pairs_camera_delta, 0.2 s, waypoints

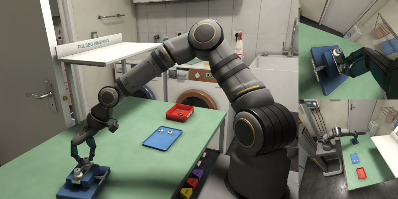R -197 186 741, 8 93 37, -96 16 -21, 12, tips 11 27 104, 20 50 105, 6 51 105. Base. Camera 512, -6 -93 -36

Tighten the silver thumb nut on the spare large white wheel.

position x=+0 y=-1 z=+1 rotation rx=+1.5 ry=+26.3 rz=+10.8 grip=-12 thumb thumb_x=+2 thumb_y=+11 thumb_z=-3 index index_x=-1 index_y=-3 index_z=-1 middle middle_x=+0 middle_y=-7 middle_z=-2 | base forward=+0 left=+0 turn_left=+0.0
